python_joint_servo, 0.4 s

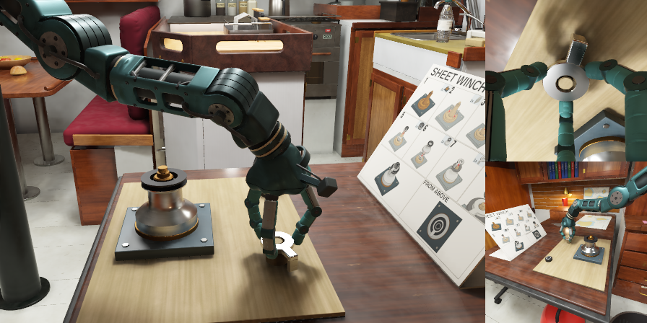R joints 18 46 39 27 -53 136, 648 -146 48, 0 0 -100, -96 -27 0, 47, tips 0 -32 152, 28 16 152, -27 16 152. Torso joints 698. Base. Camera 630 -761 417, -5 93 -36, 100 6 -1
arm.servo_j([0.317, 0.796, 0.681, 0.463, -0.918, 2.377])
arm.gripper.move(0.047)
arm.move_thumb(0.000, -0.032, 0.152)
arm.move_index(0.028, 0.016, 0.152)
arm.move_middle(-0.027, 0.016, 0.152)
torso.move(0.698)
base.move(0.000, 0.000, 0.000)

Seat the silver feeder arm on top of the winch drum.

arm.servo_j([0.310, 0.636, 1.184, 0.362, -1.216, 2.577])
arm.gripper.move(0.032)
arm.move_thumb(0.000, -0.019, 0.147)
arm.move_index(0.012, 0.007, 0.146)
arm.move_middle(-0.010, 0.005, 0.145)
